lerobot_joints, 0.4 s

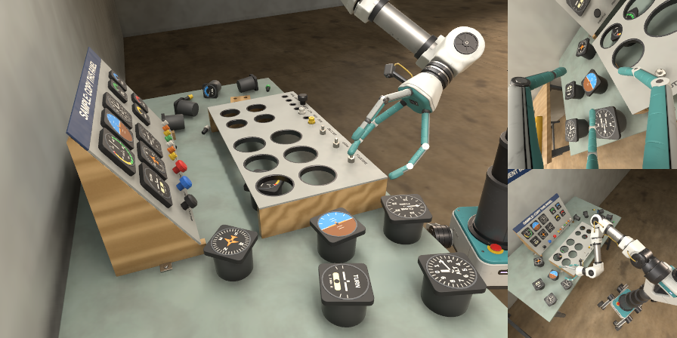R joints 22 93 -71 138 -1 -89 -54, 400 -562 968, 48 -69 -55, -36 41 -84, 117, tips 0 -65 200, 56 32 200, -56 33 199. Torso joints 418. Base. Camera 1121 -716 1392, -84 -10 -53, -6 99 -8
{"j1.pos": 21.7, "j2.pos": 92.7, "j3.pos": -71.5, "j4.pos": 137.7, "j5.pos": -0.8, "j6.pos": -88.8, "j7.pos": -53.8, "grip.pos": 67, "thumb_x.pos": 0.0, "thumb_y.pos": -64.6, "thumb_z.pos": 199.7, "index_x.pos": 55.8, "index_y.pos": 32.1, "index_z.pos": 199.7, "middle_x.pos": -56.2, "middle_y.pos": 32.7, "middle_z.pos": 199.4, "t1.pos": 418.1, "forward.pos": 0.0, "left.pos": 0.0, "turn_left.pos": 0.0}

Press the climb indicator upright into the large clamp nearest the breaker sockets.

{"j1.pos": 30.1, "j2.pos": 93.8, "j3.pos": -61.2, "j4.pos": 136.5, "j5.pos": 33.0, "j6.pos": -78.0, "j7.pos": -72.9, "grip.pos": 67, "thumb_x.pos": 0.0, "thumb_y.pos": -64.8, "thumb_z.pos": 199.7, "index_x.pos": 55.8, "index_y.pos": 32.9, "index_z.pos": 199.6, "middle_x.pos": -56.5, "middle_y.pos": 32.9, "middle_z.pos": 199.4, "t1.pos": 418.1, "forward.pos": 0.1, "left.pos": -0.1, "turn_left.pos": 0.0}
